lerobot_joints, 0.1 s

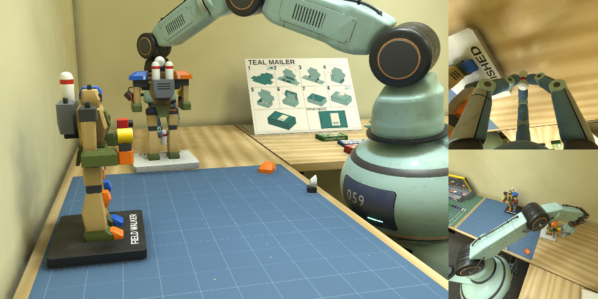R joints 61 58 54 7 67 85, 288 -577 844, -6 3 -100, -86 -52 3, 14, tips 0 -15 146, 13 7 146, -14 8 146. Torso joints 236. Base. Camera 719 646 1099, -45 -86 -23, -89 46 0
{"j1.pos": 60.6, "j2.pos": 57.8, "j3.pos": 54.5, "j4.pos": 6.9, "j5.pos": 66.5, "j6.pos": 85.4, "grip.pos": 10, "thumb_x.pos": 0.0, "thumb_y.pos": -14.7, "thumb_z.pos": 146.1, "index_x.pos": 12.7, "index_y.pos": 7.3, "index_z.pos": 146.5, "middle_x.pos": -14.0, "middle_y.pos": 7.6, "middle_z.pos": 146.1, "t1.pos": 235.8, "forward.pos": 0.0, "left.pos": 0.0, "turn_left.pos": 0.0}

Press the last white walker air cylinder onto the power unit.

{"j1.pos": 61.2, "j2.pos": 54.4, "j3.pos": 53.1, "j4.pos": 6.7, "j5.pos": 71.5, "j6.pos": 85.4, "grip.pos": 0, "thumb_x.pos": 0.0, "thumb_y.pos": -3.2, "thumb_z.pos": 140.7, "index_x.pos": -2.9, "index_y.pos": -1.6, "index_z.pos": 137.1, "middle_x.pos": 2.2, "middle_y.pos": -0.9, "middle_z.pos": 136.2, "t1.pos": 235.8, "forward.pos": -0.1, "left.pos": 0.1, "turn_left.pos": 0.0}
